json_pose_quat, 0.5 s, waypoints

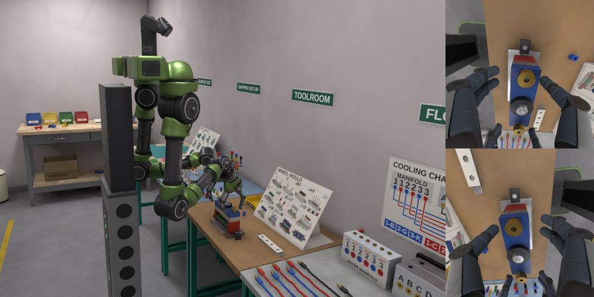R 392 -74 995, 0 0 -100, -100 1 0, 69, tips 0 -44 146, 12 42 147, -12 41 147. L 392 81 993, 0 0 -100, 100 -1 0, 67, tips 0 43 146, 12 -41 147, -12 -42 147. Base. Camera -322 -1433 1660, 42 87 -24, 90 -43 2
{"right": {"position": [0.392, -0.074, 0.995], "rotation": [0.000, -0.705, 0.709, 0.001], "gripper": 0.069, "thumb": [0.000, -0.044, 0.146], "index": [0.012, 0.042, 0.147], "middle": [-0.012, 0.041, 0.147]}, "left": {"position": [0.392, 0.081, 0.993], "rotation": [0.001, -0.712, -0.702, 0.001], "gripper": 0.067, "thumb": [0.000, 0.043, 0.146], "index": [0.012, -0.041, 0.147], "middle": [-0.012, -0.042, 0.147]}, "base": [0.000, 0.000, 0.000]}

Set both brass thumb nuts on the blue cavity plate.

{"right": {"position": [0.403, -0.074, 0.994], "rotation": [0.001, -0.705, 0.709, 0.000], "gripper": 0.030, "thumb": [0.000, -0.018, 0.141], "index": [0.012, 0.020, 0.144], "middle": [-0.012, 0.019, 0.144]}, "left": {"position": [0.404, 0.081, 0.993], "rotation": [0.001, -0.712, -0.702, 0.000], "gripper": 0.041, "thumb": [0.000, 0.029, 0.146], "index": [0.012, -0.029, 0.147], "middle": [-0.012, -0.030, 0.147]}}
